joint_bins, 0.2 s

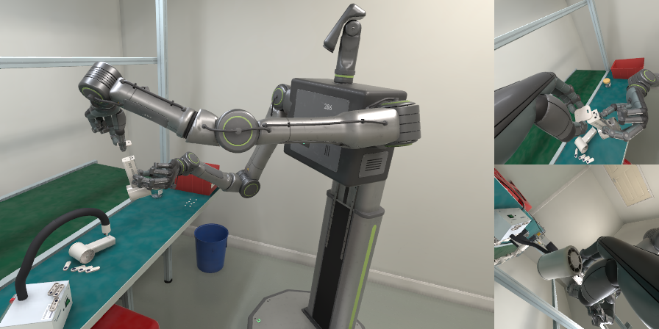R joints 12 13 111 73 -38 -148, 697 -195 320, 97 6 22, -5 100 -7, 23, tips 18 35 147, 28 75 149, 8 76 148, -12 51 67, -26 49 61. L joints 87 -3 32 61 -91 -45, 740 -170 449, -18 -19 -97, -9 98 -17, 26, tips 18 -31 148, 28 -75 149, 7 -74 149, -12 -50 68, -26 -49 62. Torso joints 789. Camera 829 779 731, -45 -82 -35, -88 46 7

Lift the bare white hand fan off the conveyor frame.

129 128 127 138 126 113 19 128 128 128 128 128 128 128 128 128 128 128 128 128 128 128 127 128 128 128 128 128 24 128 128 128 128 128 128 128 128 128 128 128 128 128 128 128 128
